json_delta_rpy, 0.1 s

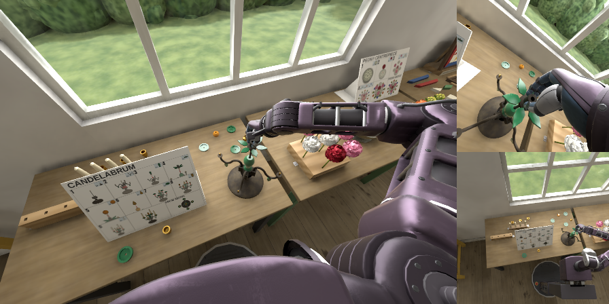R 447 -162 316, -9 8 -99, 99 10 -8, 11, tips 12 28 104, 20 51 105, 5 53 105, -9 36 47, -18 35 43. Base. Camera 122 -17 758, 56 -11 -82, -19 -98 0

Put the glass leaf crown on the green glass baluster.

{"arm": {"position": {"x": -0.1, "y": 0.0, "z": -1.0}, "grip": 0.00}}
